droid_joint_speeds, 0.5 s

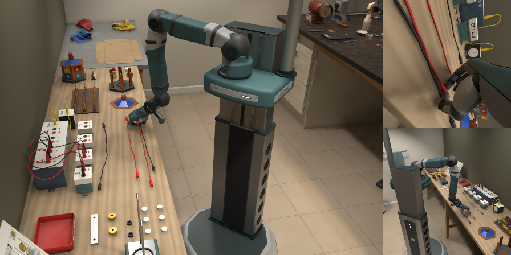R joints 80 72 114 -55 -48, 127 -482 2, -38 -40 -83, 72 -69 0, 1, tips 16 33 108, 19 54 109, 6 44 68. Torso joints 828. Base. Camera 1353 645 947, -72 -47 -50, -55 83 1

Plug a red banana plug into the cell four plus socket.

[-0.01, -0.07, 0.04, 0.02, -0.01, 1.00, 0.000, 0.000, 0.000, 0.000, 0.000, 0.000, 0.000, 0.000, -0.007, 0.000, 0.000, 0.000, 0.000]
